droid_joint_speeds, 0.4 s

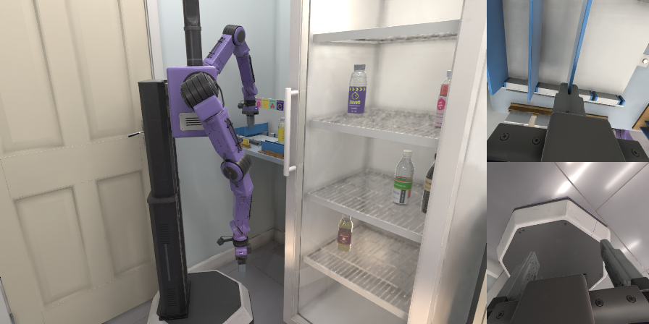R joints 28 -4 38 35 48 28 -93, 199 -89 469, 0 0 -100, 0 -100 0, 94. L joints 148 19 -43 117 30 -34 -21, 324 521 985, 0 -1 -100, 56 -83 1, 3. Torso joints 841. Base. Camera 109 -1268 1341, 9 95 -30, 99 -10 -2

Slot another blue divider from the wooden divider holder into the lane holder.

[0.00, 0.00, 0.00, 0.00, -0.01, 0.00, 0.01, 0.00, -0.02, 0.01, 0.01, -0.02, 0.00, 0.00, 0.01, 1.00, 0.000, 0.000, 0.000, 0.000]
